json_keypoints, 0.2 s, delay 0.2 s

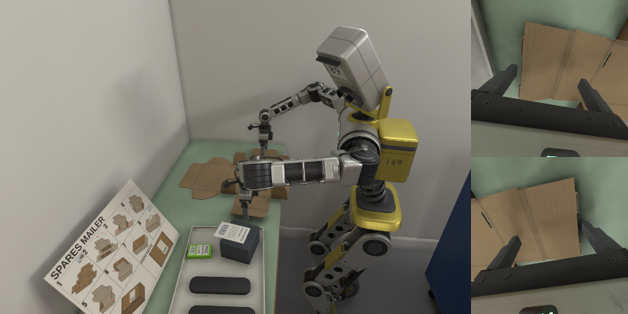R 472 -387 809, -1 11 -99, 9 -99 -11, 110. L 430 90 822, 1 -12 -99, 8 -99 12, 110. Base. Camera 155 1002 1641, 28 -81 -52, -95 -30 -5
{"right": {"points": [473.1, -400.8, 928.0, 466.4, -322.9, 816.2, 477.6, -451.5, 801.4]}, "left": {"points": [428.9, 105.3, 940.6, 435.3, 26.1, 829.6, 424.5, 154.6, 813.4]}, "base": [0.0, 0.0, 0.000]}

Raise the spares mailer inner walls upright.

{"right": {"points": [472.1, -387.2, 925.6, 465.4, -309.4, 813.7, 476.7, -437.9, 799.0]}, "left": {"points": [429.9, 91.9, 935.8, 436.3, 12.8, 824.8, 425.6, 141.3, 808.6]}}
